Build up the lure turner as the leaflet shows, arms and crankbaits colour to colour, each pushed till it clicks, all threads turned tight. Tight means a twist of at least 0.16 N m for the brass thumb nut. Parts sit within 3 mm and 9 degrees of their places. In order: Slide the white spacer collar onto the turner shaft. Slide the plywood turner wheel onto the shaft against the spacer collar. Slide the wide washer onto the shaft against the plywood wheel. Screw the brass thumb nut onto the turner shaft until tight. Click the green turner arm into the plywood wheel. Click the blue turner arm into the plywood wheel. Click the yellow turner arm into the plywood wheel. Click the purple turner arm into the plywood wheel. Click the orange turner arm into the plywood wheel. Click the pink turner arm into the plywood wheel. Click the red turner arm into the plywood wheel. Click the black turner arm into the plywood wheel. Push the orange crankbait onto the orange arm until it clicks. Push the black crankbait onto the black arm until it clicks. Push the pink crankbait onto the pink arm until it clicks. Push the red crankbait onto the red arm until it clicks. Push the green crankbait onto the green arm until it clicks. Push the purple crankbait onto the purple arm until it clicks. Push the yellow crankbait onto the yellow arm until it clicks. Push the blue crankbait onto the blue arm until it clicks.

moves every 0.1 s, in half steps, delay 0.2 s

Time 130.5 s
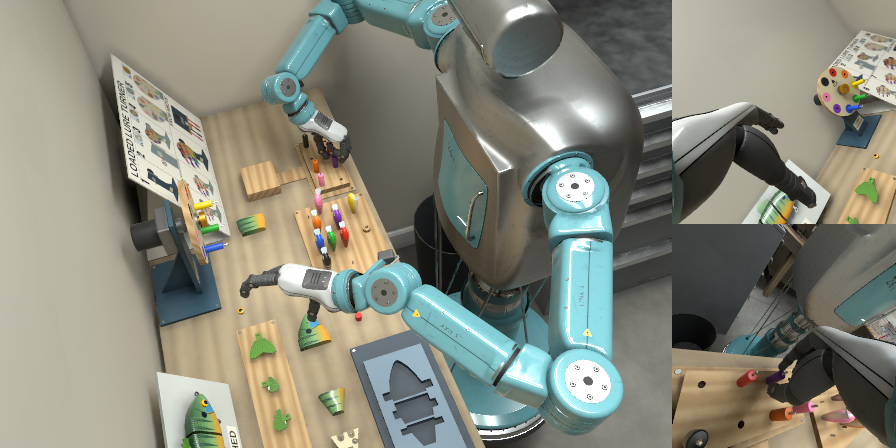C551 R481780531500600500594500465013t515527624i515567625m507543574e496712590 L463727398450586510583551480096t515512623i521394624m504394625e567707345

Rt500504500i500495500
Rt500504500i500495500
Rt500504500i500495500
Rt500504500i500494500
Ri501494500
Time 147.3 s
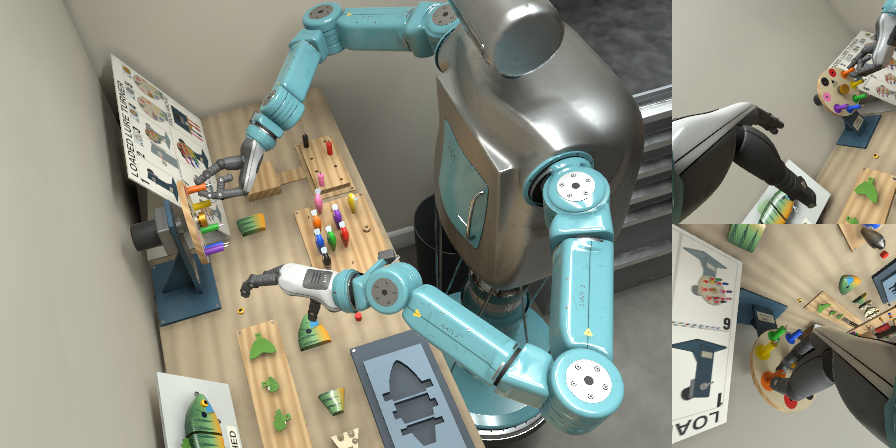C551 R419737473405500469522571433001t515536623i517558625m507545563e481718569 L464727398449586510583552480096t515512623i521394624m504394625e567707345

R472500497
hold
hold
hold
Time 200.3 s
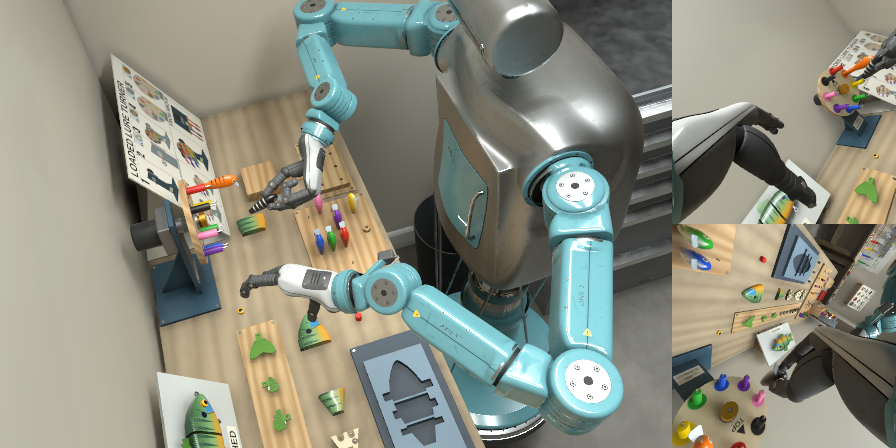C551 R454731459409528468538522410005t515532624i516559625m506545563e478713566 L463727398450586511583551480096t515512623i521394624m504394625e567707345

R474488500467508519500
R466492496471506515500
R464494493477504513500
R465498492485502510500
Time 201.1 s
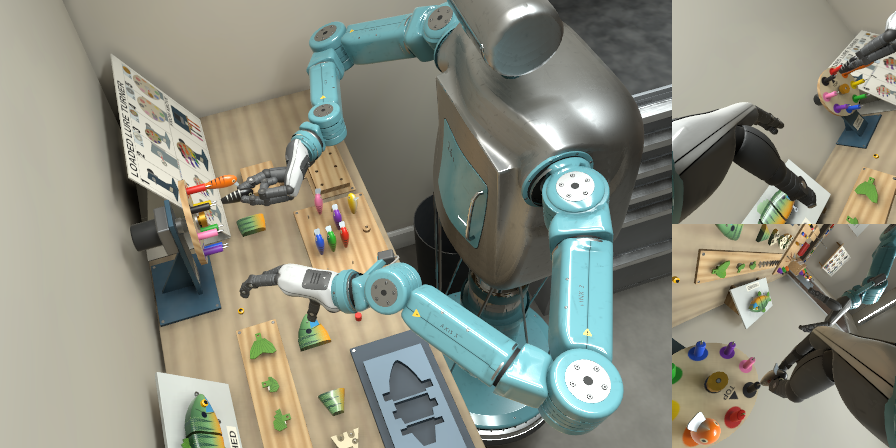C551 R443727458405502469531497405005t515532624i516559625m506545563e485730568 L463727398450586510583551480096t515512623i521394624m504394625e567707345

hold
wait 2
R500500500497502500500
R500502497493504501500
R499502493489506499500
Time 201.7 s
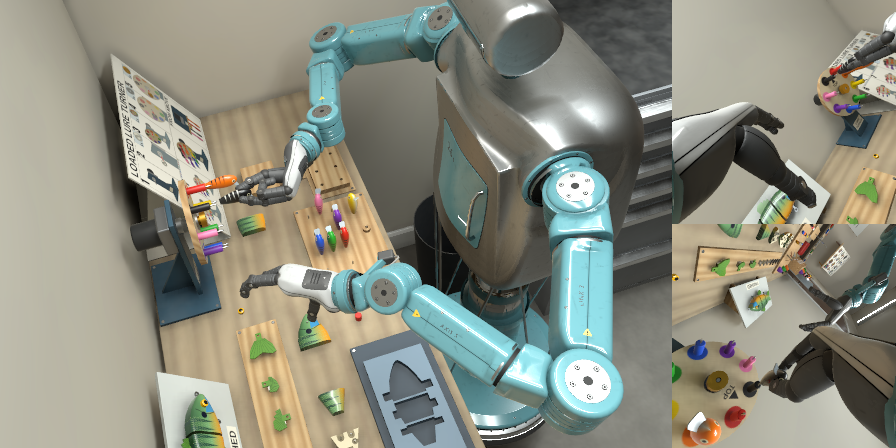C551 R443727458405501470530497405005t515532624i516559625m506545563e485730567 L463727398450586510583551480096t515512623i521394624m504394625e567707346

R499502493489508499500t503515495
R498502494492506499500
R493502495
R490502498
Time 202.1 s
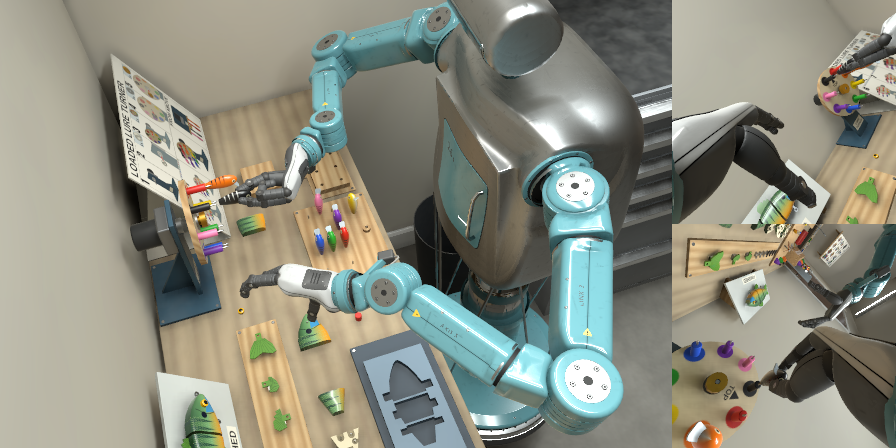C551 R443728457403500474526490404005t515532624i516559625m506545563e486736564 L463727398450586510583551480096t515512623i521394624m504394625e567707346

R490500498
R492498496
R492500496
R493500498
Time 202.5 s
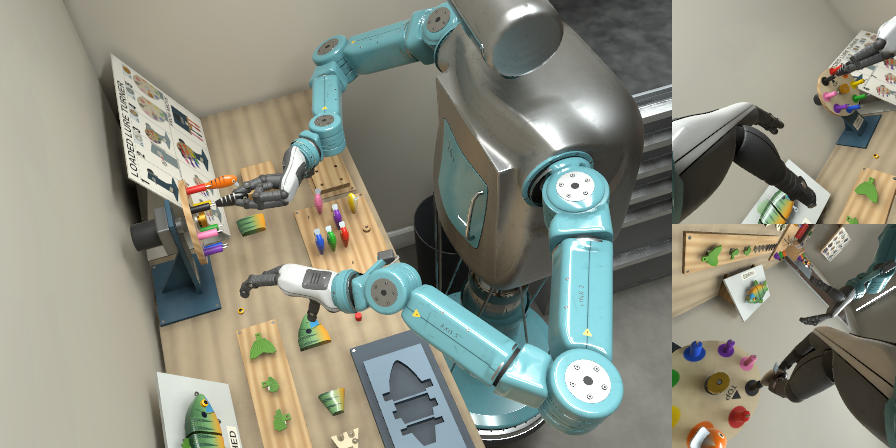C551 R441728456403500474526489404005t516532624i516559625m506545563e486736564 L463727398450586510583551480096t515512623i521394624m504394625e567707346

hold
hold
hold
R496500498t503523491i504478491
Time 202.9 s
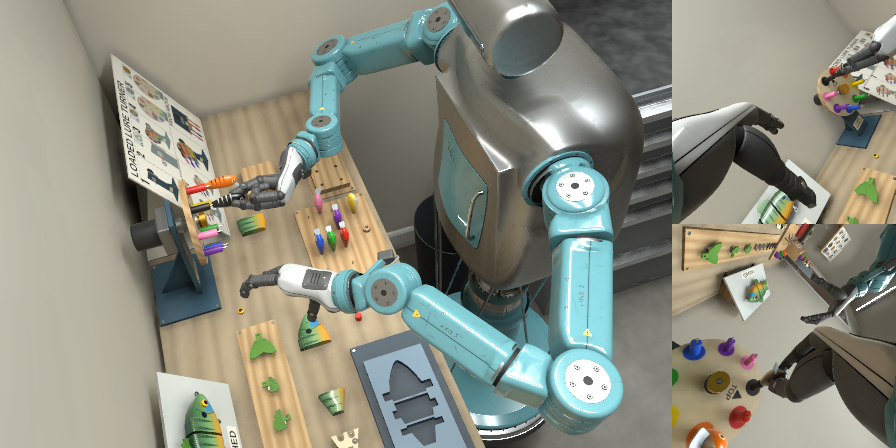C551 R440728456403500474526489404005t516532624i516559625m506545563e486736563 L463727398450586510583551480096t515512623i521394624m504394625e567707346

R490500498t504531487i506471486
R490500498t504531486i506470485
R490500498t504531486
R487502497
R483502498
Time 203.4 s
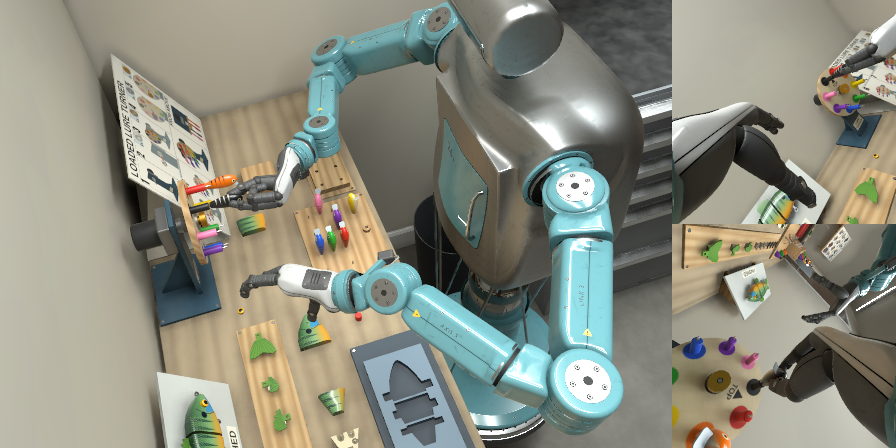C551 R439728456403499474526489404004t516533624i516559625m506545563e485736563 L463727398450586510583551480096t515512623i521394624m504394625e567707345

R480502498
R479502499
R479502499
hold
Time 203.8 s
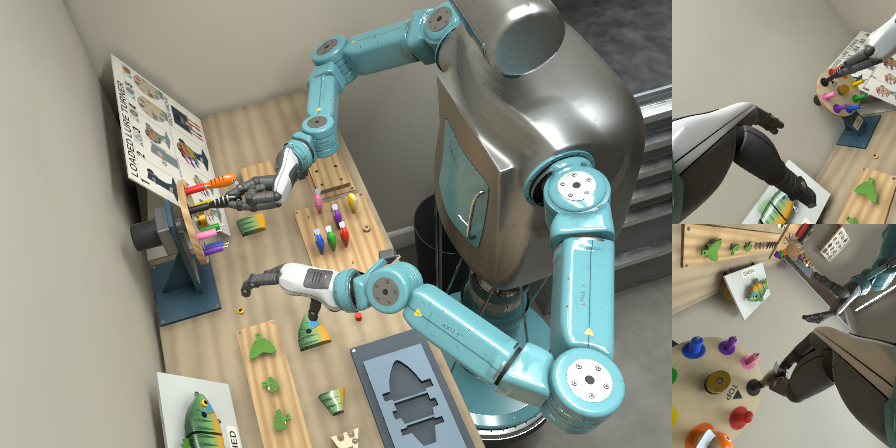C551 R438727455404499474526489404004t515533624i516559625m506545563e485735562 L464727398449586510583552480096t515512623i521394624m504394625e567707346

hold
R493504501t502516495i503484494
R504504502t501500500i500499500
R507504502t500499500i500501500
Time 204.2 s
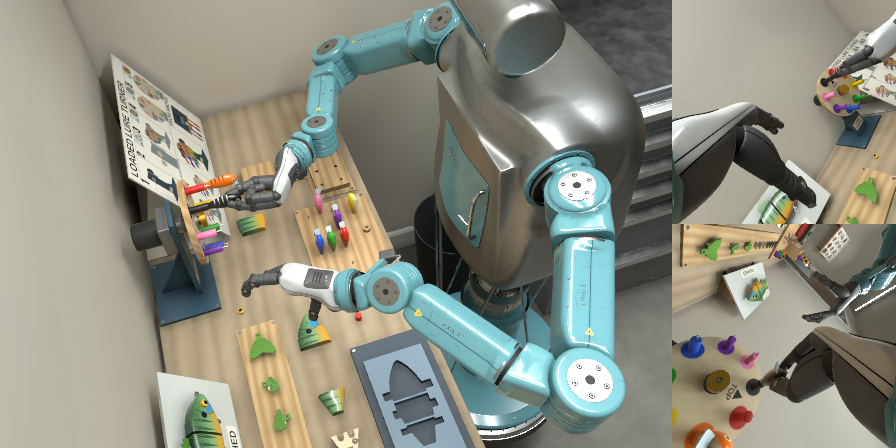C551 R438727455403499474526489404004t515533624i516559625m506545563e485736563 L464727398449586510583552480096t515512623i521394624m504394625e567707345

R508502504t500499500i500501500e500496503
R508500504t500499500i500501500
R513500503t500498500i500502500
R522500505t500493500i499507500m500498503
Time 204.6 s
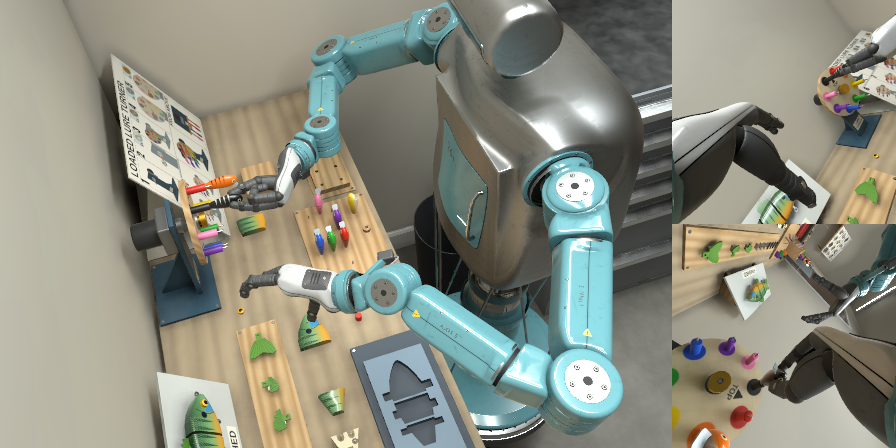C551 R440728456403500474526489404008t515531624i516562626m506545563e485735563 L463727398450586510583551480096t515512623i521394624m504394625e567707345

R532500510502500499500t500494500m500498505
R540498514506500495500m500499507
R543498514515498490500
R534496511526494484500m500500503
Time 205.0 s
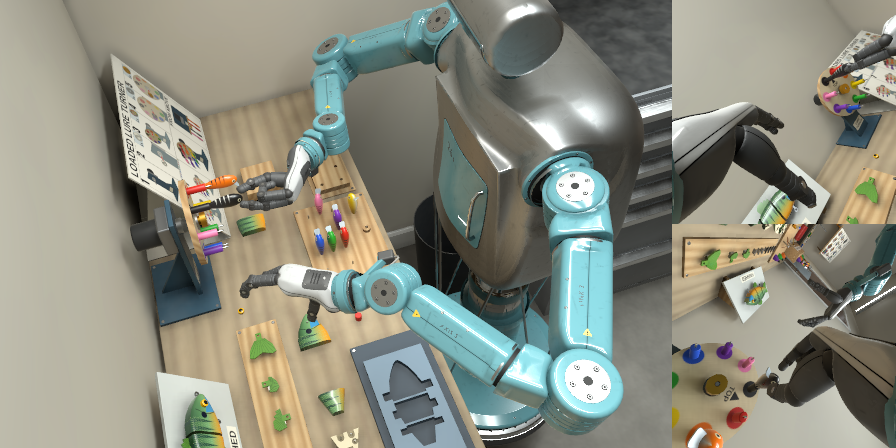C551 R446728458403501474525491404016t515525624i515568626m507543568e486735565 L463727398450586510583551480096t515512623i521394624m504394625e567707345

R525496508534492478500m500500502
R519496508540492473500m500500502
R518496509546490471500m500500502
R517502512544488469500m500500502
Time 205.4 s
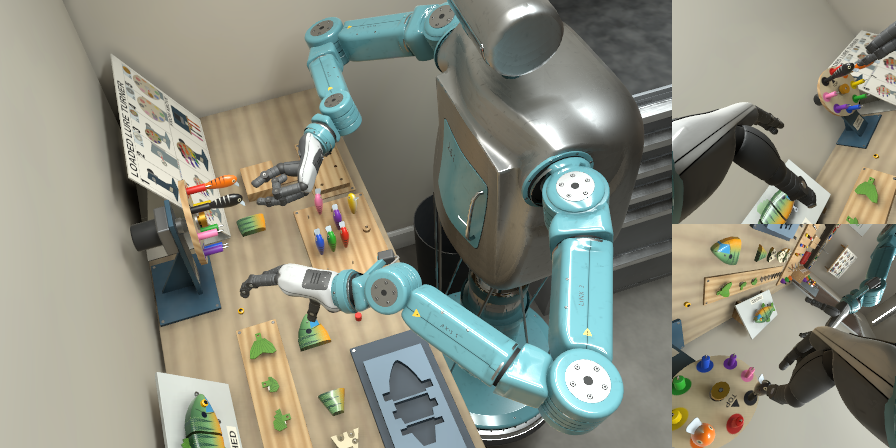C551 R452728460406521472530508405016t515525624i515569626m507543571e481721566 L463727398450586510583551480096t515512623i521394624m504394625e567707345

R517510517543486468500
R515520529543484468500m500501502
R515524534540480467500
R516532539539478466500
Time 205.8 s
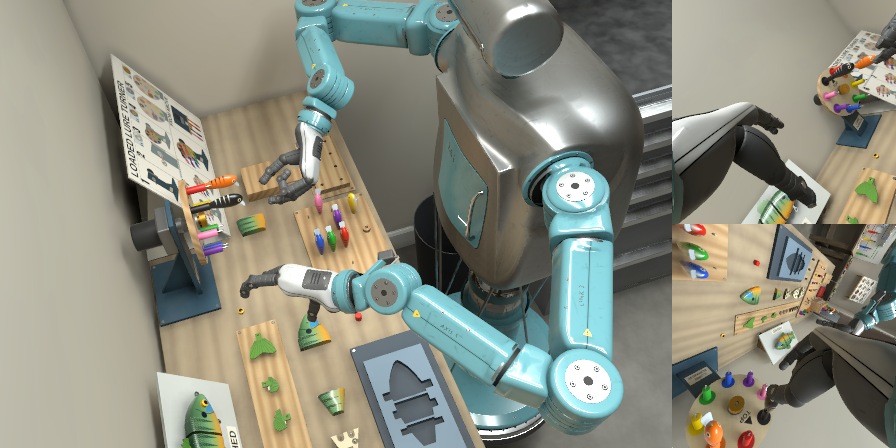C551 R455730464416548475543530415017t515524624i515569626m507543573e477705566 L463727398450586510583551480096t515512623i521394624m504394625e567707346

R514536543539476466500
R514540546536474465500
R515542547535472467500
R515542547532472466500
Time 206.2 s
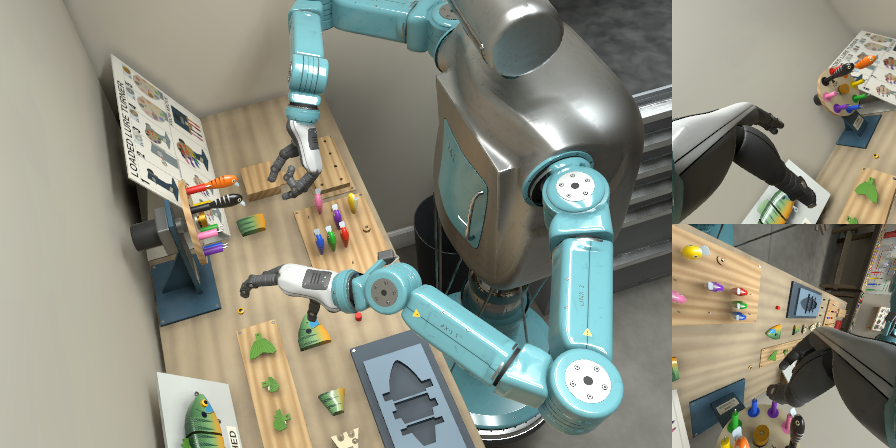C551 R459739473435573479564538434017t515524624i515569626m507544574e478699567 L463727398450586510583551480096t515512623i521394624m504394625e567707346

R514542546531470465500
R514544546528468465500
R512544544525468464500
R513542541524468466500e490510475
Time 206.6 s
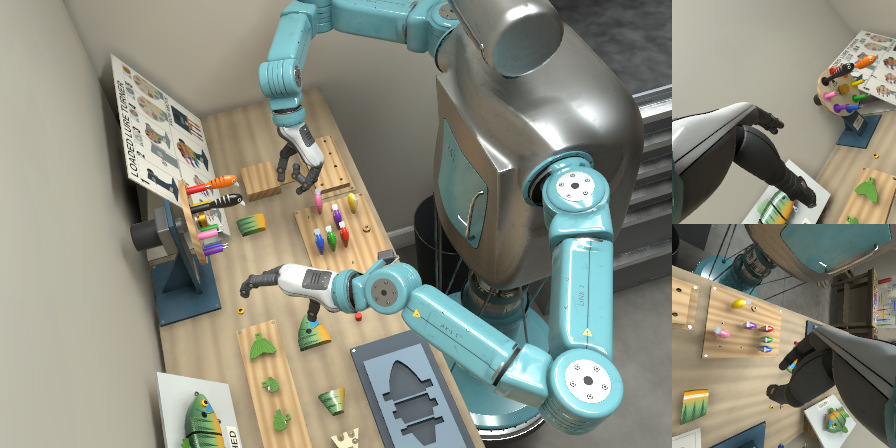C551 R463748483459590485585532458017t515524624i515569626m507544574e477701565 L463727398450586510583551480096t515512623i521394624m504394625e567707345

R511540540522470467500
R512540534519474472500
R514542530515476475500
R517542525514480479500
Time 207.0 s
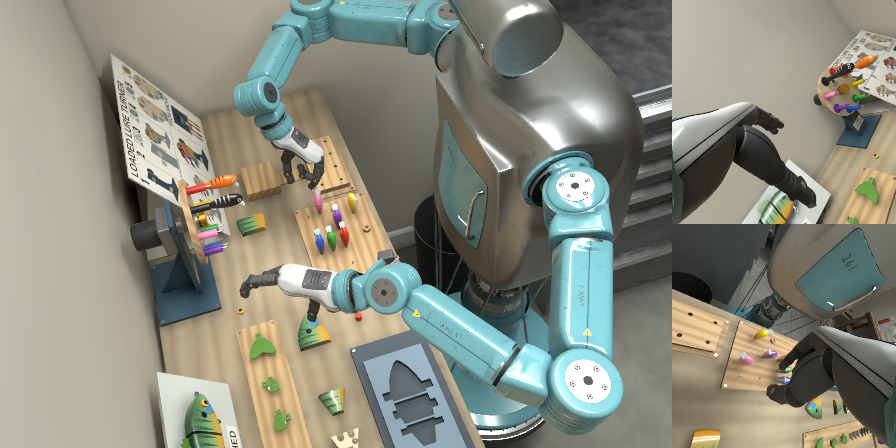C551 R466757491484598493597514481017t515524624i515569626m507544574e475704561 L463727398450586510583551480096t515512623i521394624m504394625e567707345

R519542518510484484500
R517538512507488489500
R512528506504492492500
R507518502
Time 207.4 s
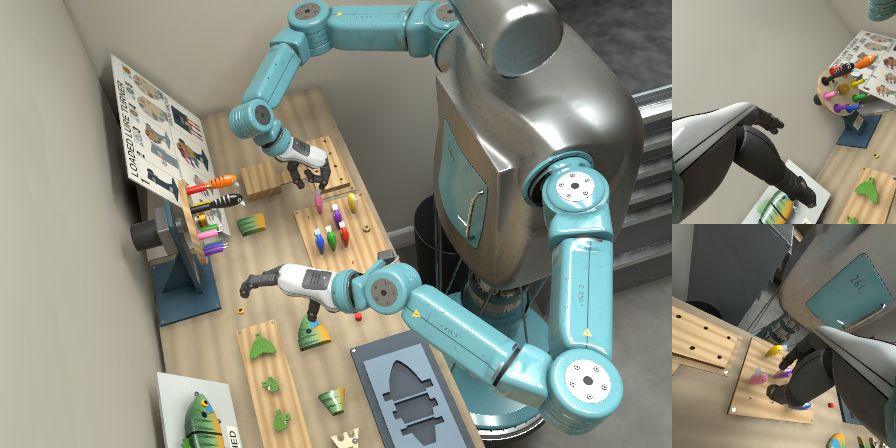C551 R471766496497600499600502495017t515524624i515569626m507544574e474709557 L463727398450586510583551480096t515512623i521394624m504394625e567707346

R506510501500498497500
hold
hold
hold
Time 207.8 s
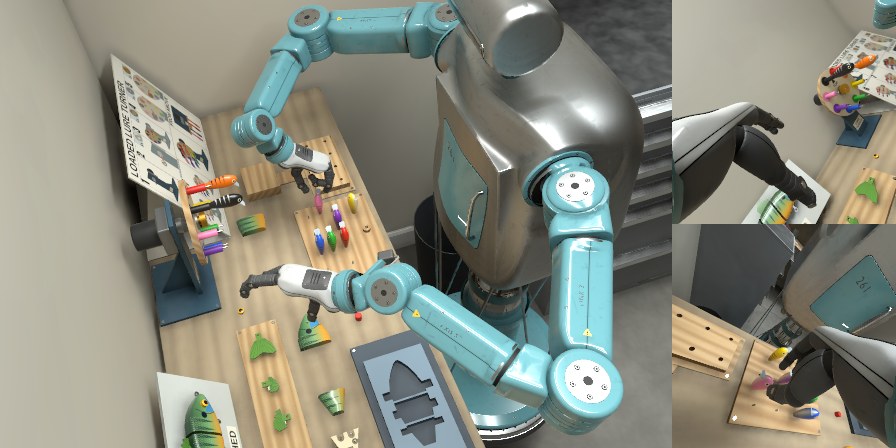C551 R472768496500600499600500497017t515524624i515569626m507544574e475711557 L463727398450586510583551480096t515512623i521394624m504394625e567707346

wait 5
R500514500503498500500
R500528500
R500536500
R500534500500498500500
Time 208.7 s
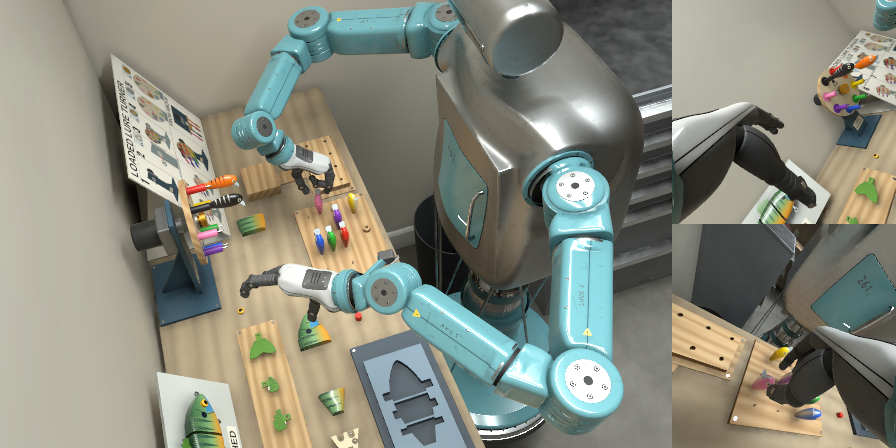C551 R472771496500600501600500498017t515524624i515569626m507544574e474712556 L463727398450586510583551480096t515512623i521394624m504394625e567707346

R500528500e499508493
R499520498e499502496
R499512498
R500504500
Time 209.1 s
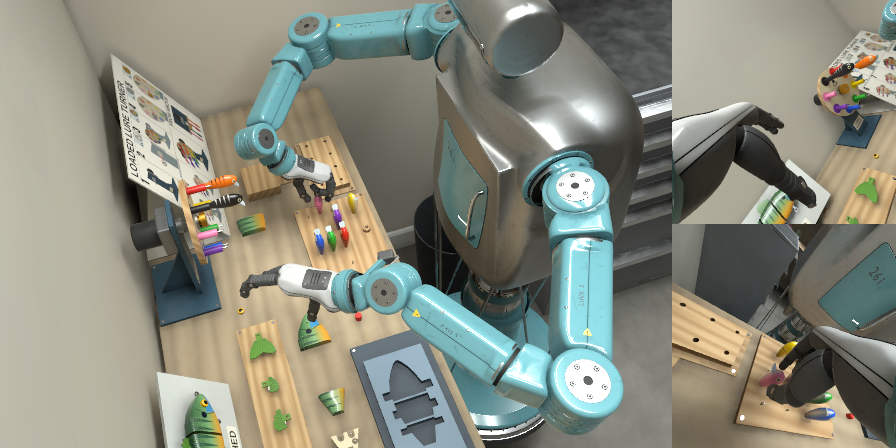C551 R472777496500600501600500498017t515524624i515569626m507544574e474714555 L463727398450586510583551480096t515512623i521394624m504394625e567707346

hold
hold
Rt500504500i500493499
hold
Rt500504500i501493500
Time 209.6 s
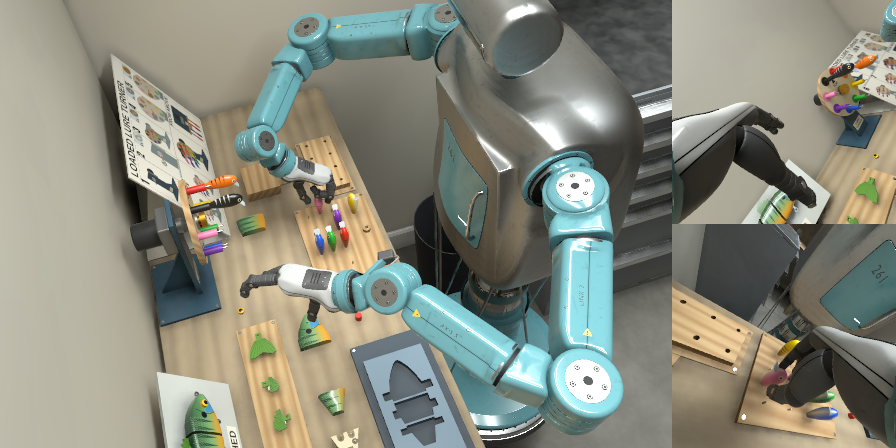C551 R472777496500600501600500498015t515525624i515568626m507544574e474715555 L463727398450586510583551480096t515512623i521394624m504394625e567707345

Rt500504500i500495500
Ri500495500
Rt500503500i501495500
Rt500501499i500498499
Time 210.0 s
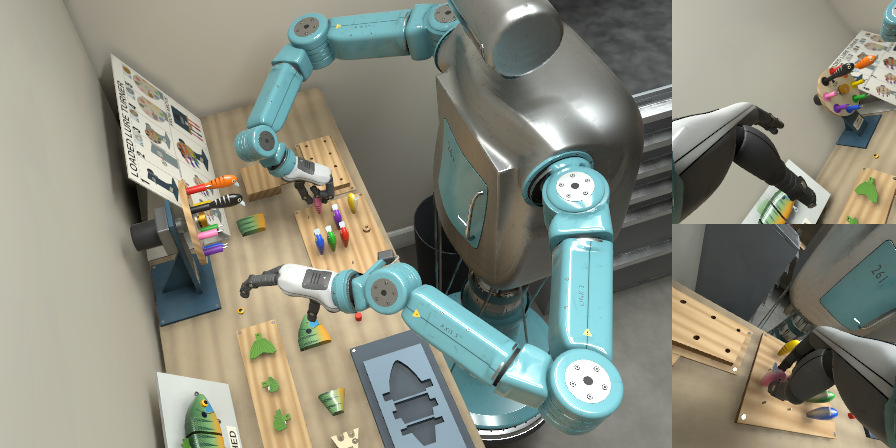C551 R472777496500600501600500498007t515530624i515560626m507544574e474715555 L463727398450586510583551480096t515512623i521394624m504394625e567707345

Rt501506499i501494498m500500498
Rt501511497i502490496m500500497
Rt501513497i502489496m500500497
R500492500t501513496i502488496m500500497
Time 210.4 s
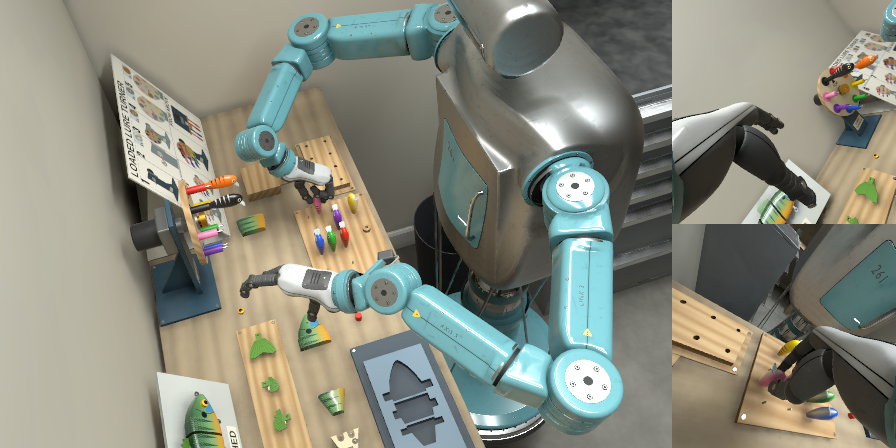C551 R472777496500600501600500498005t515531624i516558625m507544573e474715555 L463727398450586510583551480096t515512623i521394624m504394625e567707345

R500476500i502488496m500500497
R493456498498504504500m500500497
R482438494494510512500i502487495m500500497
R470426488491518520500i502486495m500500497
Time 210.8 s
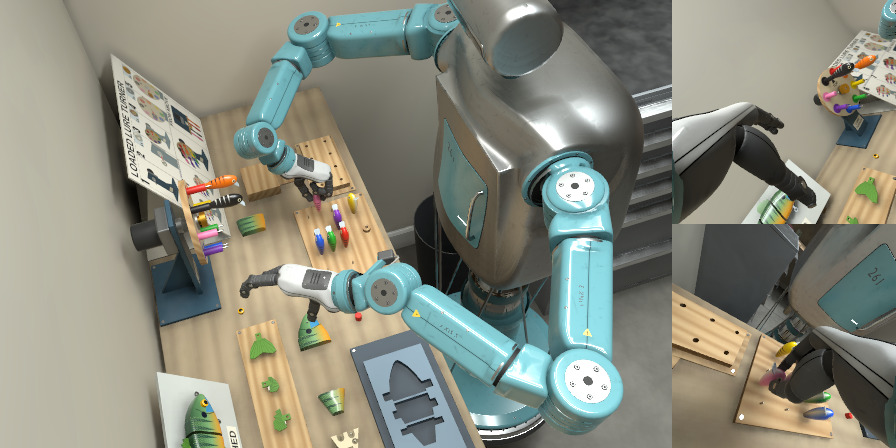C551 R471773496499600500600501498004t515532624i516558625m507544569e474713556 L463727398450586510583551480096t515512623i521394624m504394625e567707345

R461416483487526529500t502513496m500500497e505450532
R463422476481532534500m500500497
R472436469476532534500
R481456461472532535500m500501498
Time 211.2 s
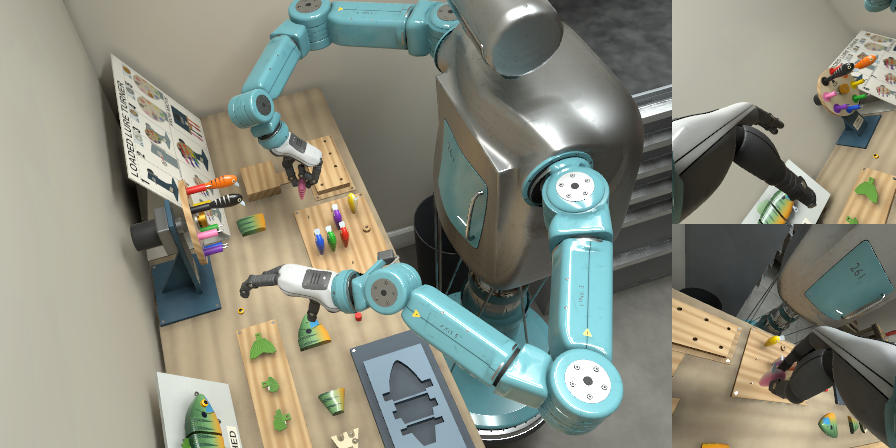C551 R463756492479598493596519479005t515532624i516558625m507544565e475704562 L463727398450586511583551480096t515512623i521394624m504394625e567707345

R488470456471532537500
R493478454468532536500
R495480453466532535500
R497482451465530533500
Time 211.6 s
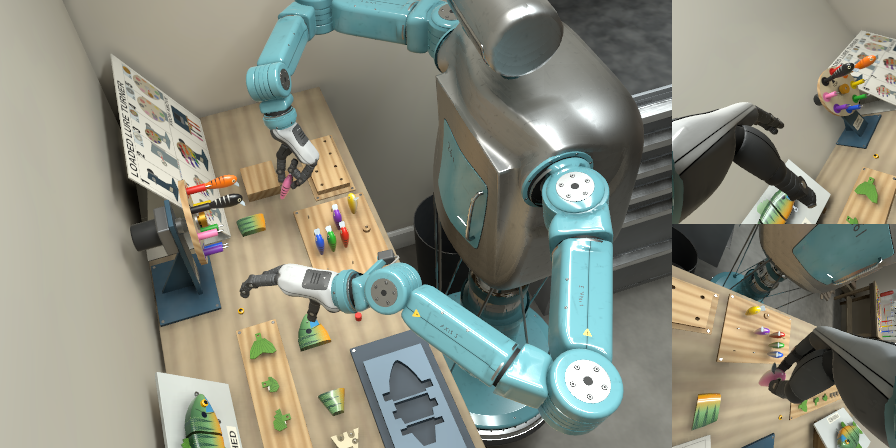C551 R459748483452586482581536453005t515532624i516558625m507545564e478701568 L463727398450586510583551480096t515512623i521394624m504394625e567707345

R497484451462528533500
R497486451461524534500
R495486450460522533500
R495486450457520532500
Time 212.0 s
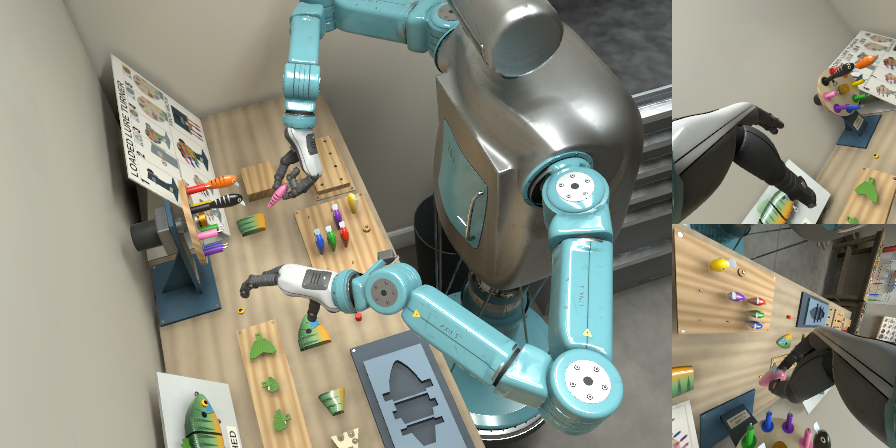C551 R457744472428565474559537428005t515532624i516558625m507545564e480704571 L463727398450586510583551480096t515512623i521394624m504394625e567707345

R495486450455518534500
R494486451456516531500
R491486454457514530500
R488488456459512528500
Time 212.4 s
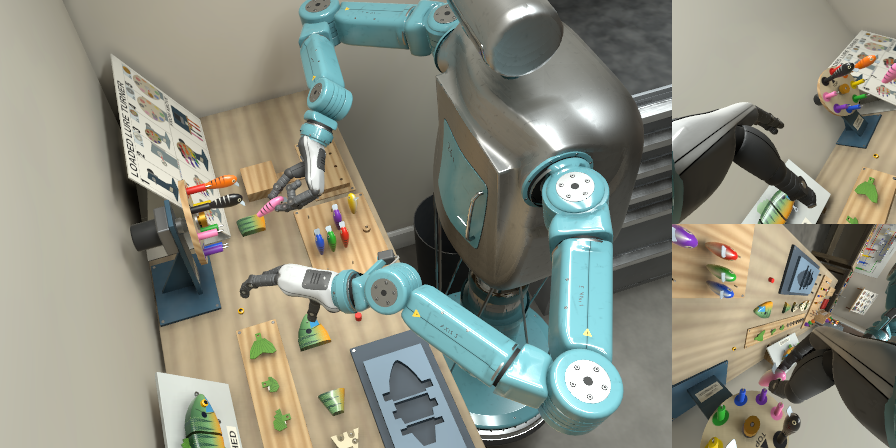C551 R456740462413538469542523412005t515532624i516558625m507545564e480717568 L463727398450586510583551480096t515512623i521394624m504394625e567707345

R484490461463512527500e517576471
R479492465469510522500e517564471
R474492467474508519500
R469496474480506516500
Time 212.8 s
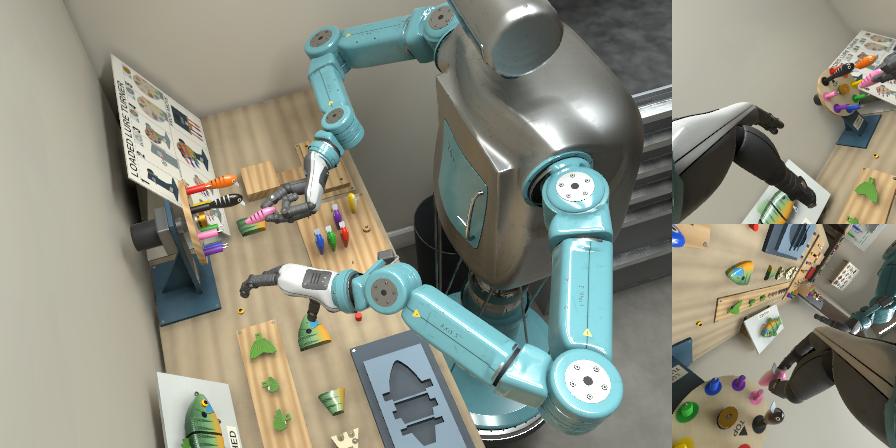C551 R452737453406514470531505405005t515532624i516558625m507545564e483732562 L463727398450586510583551480096t515512623i521394624m504394625e567707346

R469498484486502511500
R475500492492500506500
R486500496
R495500497
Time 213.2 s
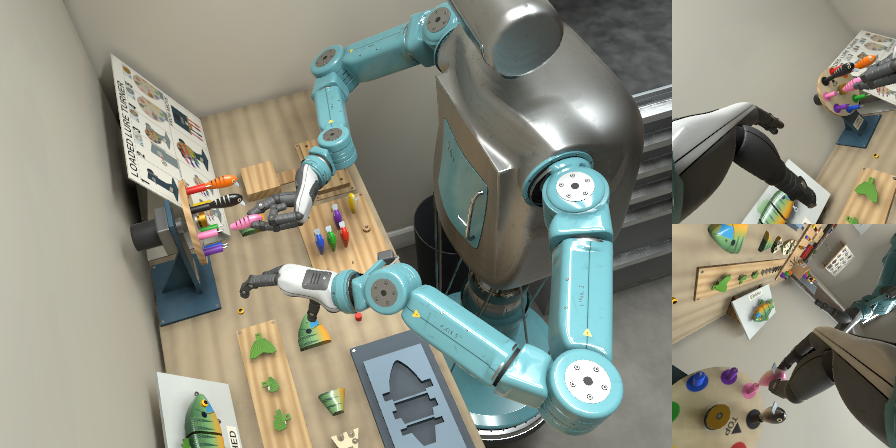C551 R446736449404503471529497404005t515532624i516558625m507545564e486739558 L463727398450586510583551480096t515512623i521394624m504394625e567707345

hold
hold
hold
R498500501498500501500
R499502498494502502500
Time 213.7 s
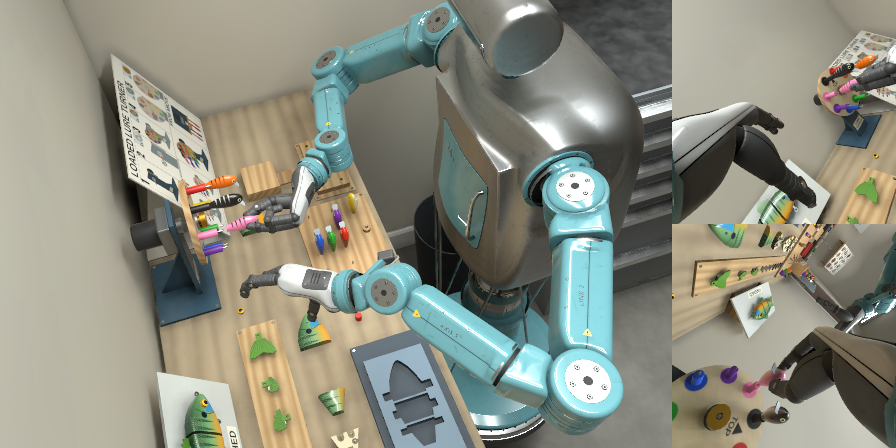C551 R446736449404503471529497404005t515532624i516558625m507545564e485739558 L463727398450586510583551480096t515512623i521394624m504394625e567707346

R499504498491504502500
R500502497491502502500
R499502498493502501500
R495500497
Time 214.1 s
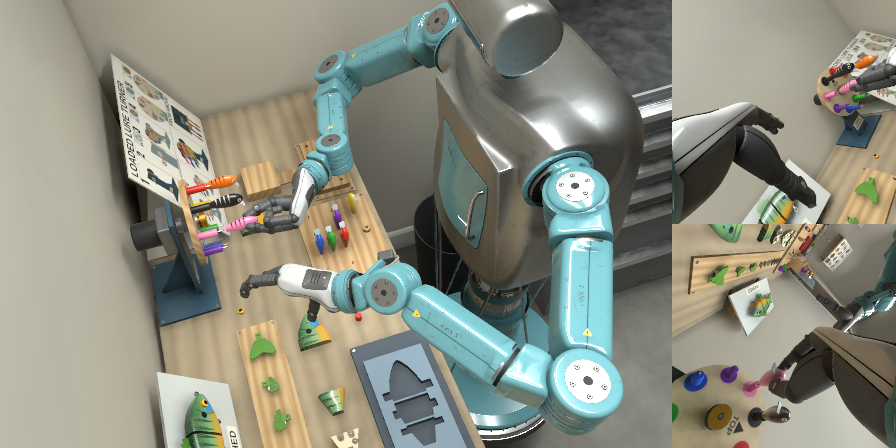C551 R445736449404500472528493404005t515532624i516558625m507545564e488743557 L463727398450586510583551480096t515512623i521394624m504394625e567707346

R492500496498500501500
R490500498
R492500499
R490500498
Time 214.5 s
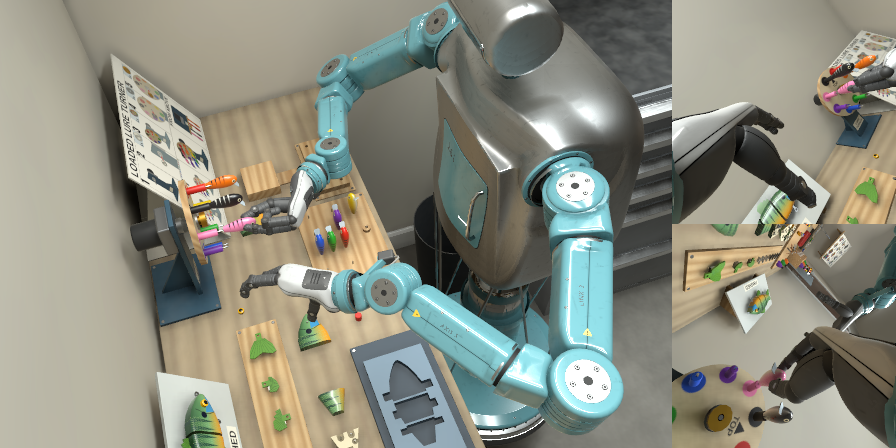C551 R444736448404499473527491404005t515532624i516558625m507545564e488744556 L463727398450586510583551480096t515512623i521394624m504394625e567707345

hold
hold
hold
R496500498t503517495i502484494
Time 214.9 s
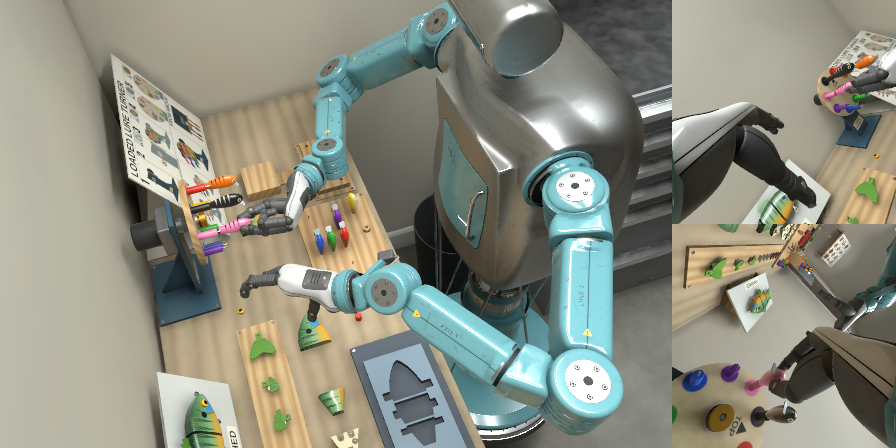C551 R443736448404499473527491404005t515532624i516558625m507545564e488744556 L463727398450586510583551480096t515512623i521394624m504394625e567707345

R490500498t504526489i504475488
R487500497t505530487i506472486
R489500499t504530487i506471485
R486500499m500500499
R482500499
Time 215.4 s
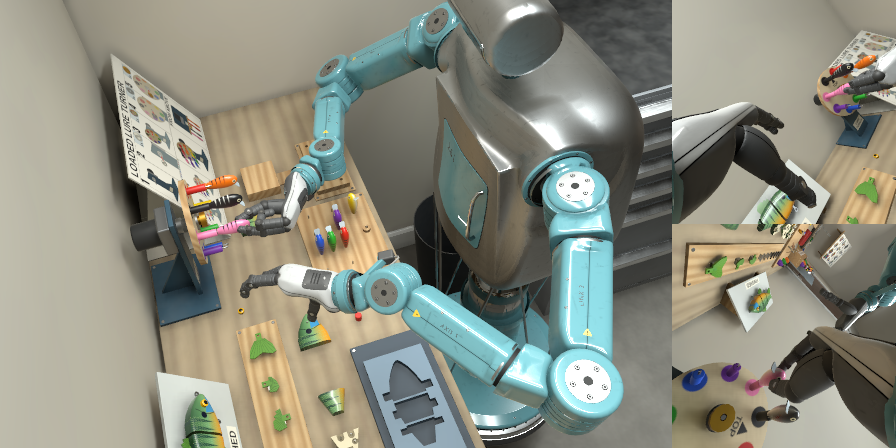C551 R441736447404499472528491404004t516533623i516558625m507545564e487743555 L463727398450586510583551480096t515512623i521394624m504394625e567707345

R479500499
R476502499
hold
hold
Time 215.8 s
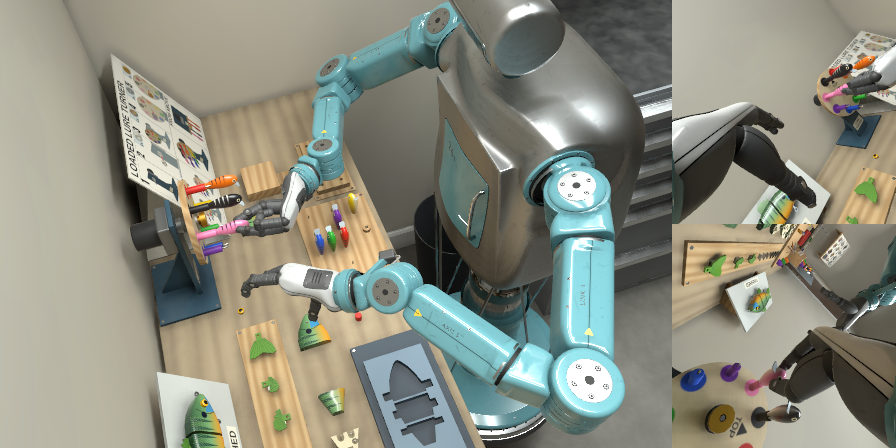C551 R441736447404499472528491405003t516533623i516558625m507545563e487743555 L464727398449586510583552480096t515512623i521394624m504394625e567707346

hold
R491502502t501515495i503484494
R503502503t501500500i500499500
R505502503t500499500i500501500
R507502505t500499500i500501500
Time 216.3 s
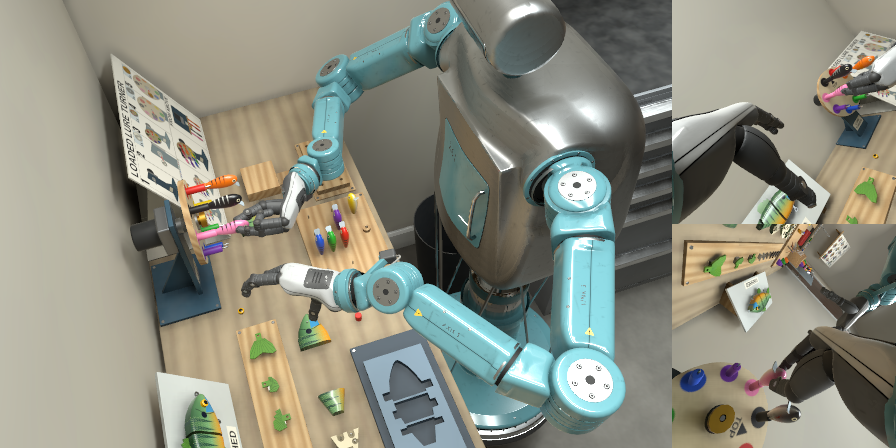C551 R441736447404499472528491404004t516533623i516559625m507545563e487743555 L463727398450586510583552480096t515512623i521394624m504394625e567707345

R508500504t500499500i500501500
R513500503t500498500i499502500
R523500507t500491500i499509499m500499504
R534500511502500499500
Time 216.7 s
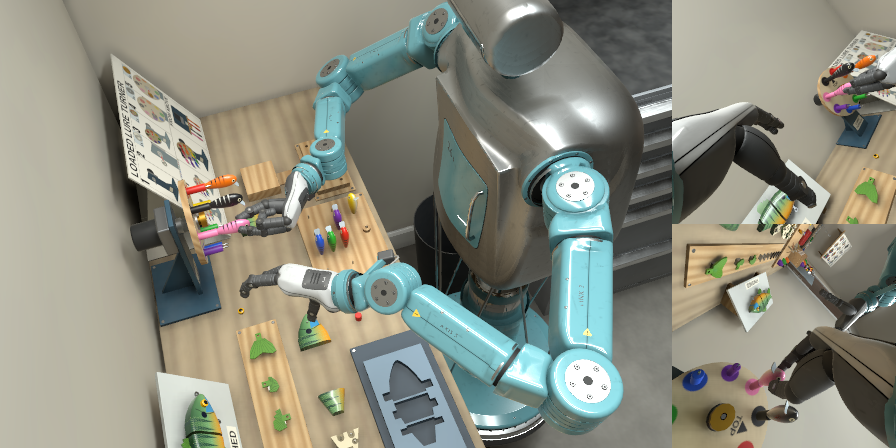C551 R442736448404499473527491404007t516531624i516561626m507545563e488744556 L463727398450586510583551480096t515512623i521394624m504394625e567707345

R541498513510498497500t500495500i500507500m499499508e493482516
R541498513519494495500m499500505e477458519
R536496512532488492500e463432517
R530498512542486489500m500500502e456414512
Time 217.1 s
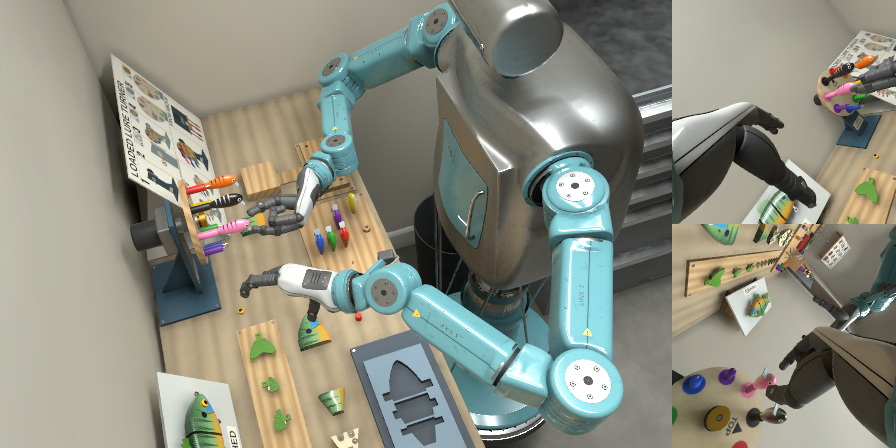C551 R450736450404502472528495404019t516523624i515570625m506544569e487740559 L463727398450586510583551480096t515512623i521394624m504394625e567707345

R529496510550484488500m500500502
R528494509553484486500m500500502
R526496510554482484500m500500502
R525496508554482484500m500500502
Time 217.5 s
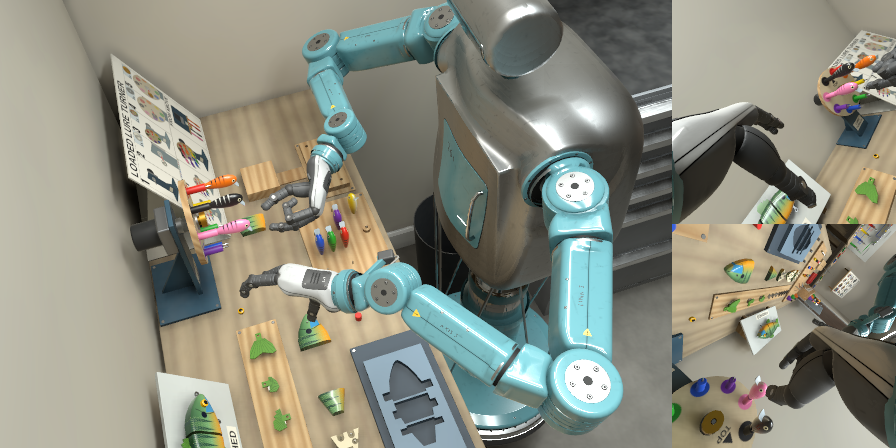C551 R457736452408518465539521410019t516523624i515571625m506543572e478721560 L463727398450586510583551480096t515512623i521394624m504394625e567707345

R525498508554482484500m500500502
R526498507554482484500
R523498507554480484500
R523502507553480483500
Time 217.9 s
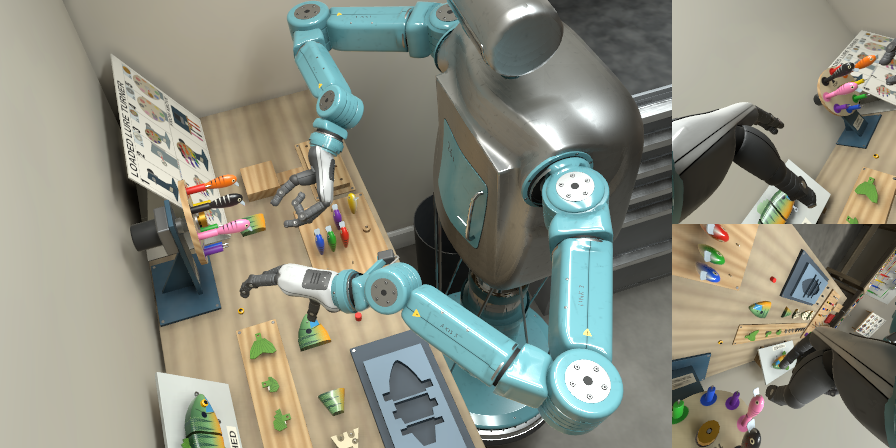C551 R462736454416540465552549430019t516523624i515571625m506543574e473702554 L463727398450586510583551480096t515512623i521394624m504394625e567707345

R523504510550478483500
R524508511549474484500
R523512512549472484500
R521518514547470482500
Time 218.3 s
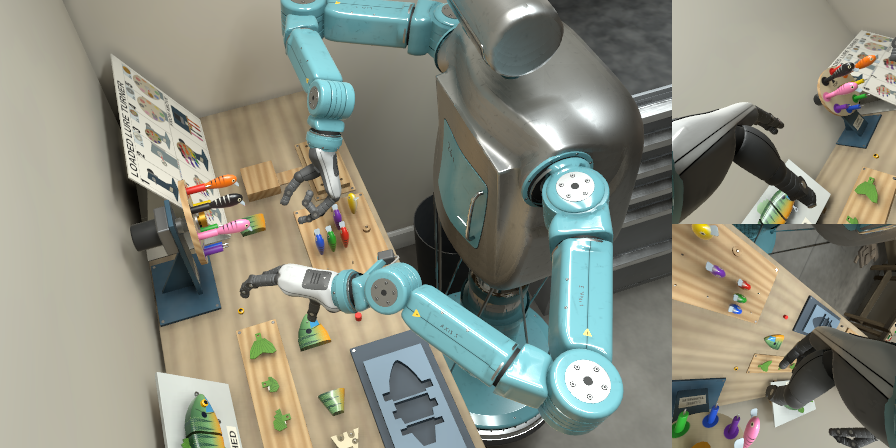C551 R467737456426561472567563461019t516523624i515571625m506543574e472691544 L463727398450586510583551480096t515512623i521394624m504394625e567707345

R518522516543466480500
R515526519538462480500
R515530519535460479500
R515532519535460479500
